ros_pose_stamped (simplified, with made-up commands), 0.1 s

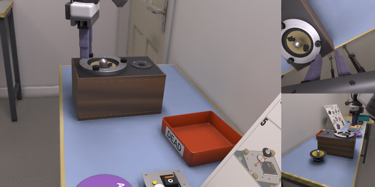R 579 -212 198, 1 -1 -100, -54 -84 0, 30. Base. Camera 323 -873 433, 49 75 -44, 86 -51 8
pose: {position: {x: 0.5790, y: -0.2122, z: 0.1976}, orientation: {x: 0.960, y: -0.279, z: 0.004, w: 0.002}}
gripper: {position: 0.0297}
base: {forward: 0.0000, left: 0.0000, turn_left: 0.000}

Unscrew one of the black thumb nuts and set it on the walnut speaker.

pose: {position: {x: 0.5919, y: -0.2084, z: 0.1906}, orientation: {x: 0.928, y: -0.374, z: 0.004, w: 0.003}}
